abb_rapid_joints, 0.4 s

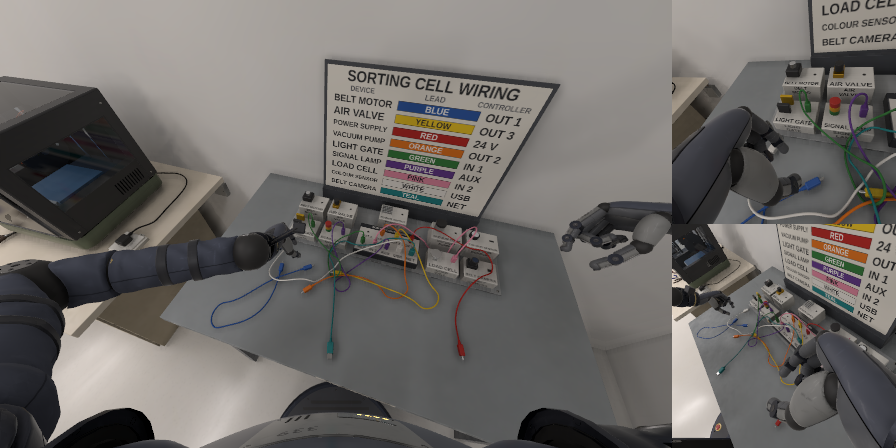R joints -10 133 -39 100 15 68 124, 342 -410 1158, -41 64 -65, 91 36 -23, 16, tips 15 25 124, 15 69 125, 7 44 75, -10 40 66, -22 39 59. L joints 57 47 -88 116 18 -65 110, 510 117 924, 11 -36 -93, -95 -30 0, 16, tips 15 -25 124, 15 -68 125, 7 -44 74, -10 -41 66, -22 -39 60. Torso joints 790. Base. Head 0 50. Camera 126 1 1496, 64 0 -77, 0 -100 0
T_ROB_R: MoveAbsJ [-9.8,133.2,-39.3,100.0,15.4,67.8,124.2], vmax, fine, tool0;
T_ROB_R: g_MoveTo 16.0;
T_ROB_R: Set_thumb [14.8,25.2,124.5];
T_ROB_R: Set_index [15.4,68.6,125.5];
T_ROB_R: Set_middle [6.6,43.7,74.5];
T_ROB_R: Set_ring [-10.3,39.9,65.8];
T_ROB_R: Set_little [-21.5,39.4,59.2];
T_ROB_L: MoveAbsJ [57.4,46.7,-88.5,116.2,18.3,-64.7,109.9], vmax, fine, tool0;
T_ROB_L: g_MoveTo 16.0;
T_ROB_L: Set_thumb [15.2,-25.1,124.5];
T_ROB_L: Set_index [15.0,-68.5,125.3];
T_ROB_L: Set_middle [6.6,-43.6,74.1];
T_ROB_L: Set_ring [-10.2,-40.7,66.2];
T_ROB_L: Set_little [-21.6,-38.7,59.7];
Set_torso [789.9];
Set_base [0.0,0.0,0.0];
Set_head [0.0,50.5];

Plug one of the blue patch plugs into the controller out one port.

T_ROB_R: MoveAbsJ [-9.7,133.3,-39.2,100.0,15.4,67.9,124.3], vmax, fine, tool0;
T_ROB_R: g_MoveTo 16.2;
T_ROB_R: Set_thumb [14.9,25.0,124.5];
T_ROB_R: Set_index [15.3,68.5,125.4];
T_ROB_R: Set_middle [6.6,43.9,74.6];
T_ROB_R: Set_ring [-10.3,39.9,65.7];
T_ROB_R: Set_little [-20.9,39.5,58.4];
T_ROB_L: MoveAbsJ [43.1,50.1,-85.6,107.7,-1.6,-41.1,126.2], vmax, fine, tool0;
T_ROB_L: Set_thumb [15.2,-25.4,124.5];
T_ROB_L: Set_index [14.9,-68.9,125.2];
T_ROB_L: Set_middle [6.5,-43.5,74.0];
T_ROB_L: Set_ring [-10.3,-40.7,65.7];
T_ROB_L: Set_little [-21.1,-39.2,59.4];
